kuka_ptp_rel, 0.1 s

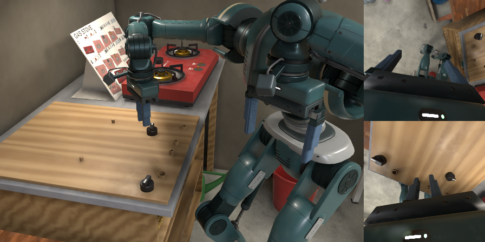R joints 88 43 -84 115 -89 95 70, 403 -152 128, -1 0 -100, 2 -100 0, 25. L joints 121 69 -89 126 -63 107 -107, 315 272 269, 0 0 -100, 22 -98 0, 110. Torso joints 341. Base. Camera 699 643 586, -41 -78 -48, -89 46 0

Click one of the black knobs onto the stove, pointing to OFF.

R: PTP_REL {A1 -0.35, A2 -4.48, A3 -0.39, A4 -3.51, A5 -0.80, A6 -0.37, A7 -6.06}
